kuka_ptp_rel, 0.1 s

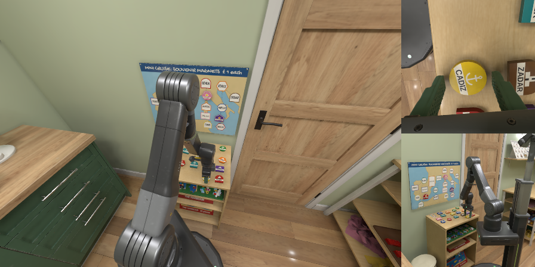R joints 58 49 105 0 26 -101, 223 -378 22, 0 0 -100, 69 -72 0, 61. Torso joints 451. Base. Head -40 40. Camera -104 -57 742, 59 -49 -64, -64 -77 0

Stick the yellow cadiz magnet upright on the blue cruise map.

PTP_REL {A1 0.01, A2 0.15, A3 -0.07, A4 0.00, A5 -0.08, A6 -0.01}
